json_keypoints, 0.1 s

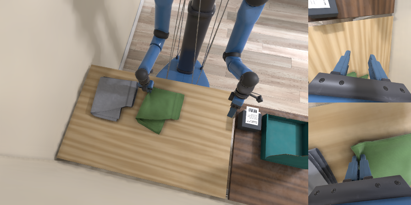R 417 -233 30, 0 16 -99, 2 99 16, 9. L 533 268 262, 44 0 -90, 85 -31 42, 48. Base. Camera 916 -58 1280, -32 -9 -94, -23 97 -2
{"right": {"points": [416.7, -252.5, 147.9, 416.5, -247.1, 27.2, 417.1, -218.8, 31.9]}, "left": {"points": [480.1, 267.7, 369.3, 562.2, 257.2, 275.9, 503.9, 278.7, 247.3]}, "base": [0.0, 0.0, 0.000]}

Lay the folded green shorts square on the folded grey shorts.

{"right": {"points": [428.0, -262.9, 147.4, 427.3, -257.9, 26.7, 425.9, -230.8, 30.9]}, "base": [-0.1, 0.1, 0.000]}
